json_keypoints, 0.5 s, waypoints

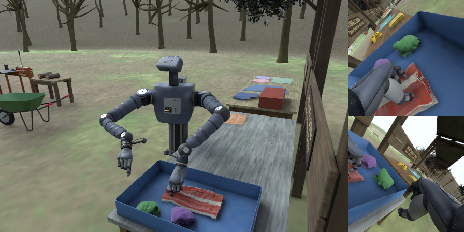R 683 -121 918, 45 14 -88, 84 27 47, 26, tips 15 18 125, 15 75 125, 6 43 74, -10 41 66, -22 39 60. L 679 127 829, 1 0 -100, -97 22 -1, 27, tips 14 -18 125, 15 -77 125, 7 -44 71, -10 -41 63, -22 -39 57. Base. Camera 1658 340 1616, -92 -20 -34, -20 98 -2
{"right": {"points": [629.9, -138.2, 1023.8, 664.0, -127.4, 906.9, 702.8, -114.8, 928.6], "thumb": [14.9, 18.1, 124.6], "index": [14.9, 75.2, 125.2], "middle": [6.4, 43.3, 74.3], "ring": [-10.1, 40.5, 65.9], "little": [-21.7, 39.3, 59.9]}, "left": {"points": [678.5, 126.4, 949.2, 656.3, 131.9, 829.1, 702.3, 121.3, 829.4], "thumb": [14.4, -18.0, 124.5], "index": [15.1, -76.7, 124.8], "middle": [6.5, -43.7, 70.9], "ring": [-9.8, -40.8, 63.0], "little": [-21.6, -39.2, 57.1]}, "base": [0.0, 0.0, 0.000]}

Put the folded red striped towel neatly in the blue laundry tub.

{"right": {"points": [629.8, -138.1, 1023.6, 664.0, -127.2, 906.8, 702.6, -114.7, 928.3], "thumb": [15.0, 17.4, 124.6], "index": [14.8, 75.3, 125.1], "middle": [6.4, 43.4, 74.4], "ring": [-10.1, 40.6, 65.7], "little": [-21.4, 39.2, 59.2]}, "left": {"points": [668.8, 91.1, 949.0, 647.8, 97.1, 828.9, 691.4, 85.5, 829.2], "thumb": [14.9, -18.4, 124.6], "index": [15.0, -74.5, 125.6], "middle": [6.5, -43.7, 72.5], "ring": [-9.8, -40.8, 63.7], "little": [-21.3, -39.1, 57.3]}}
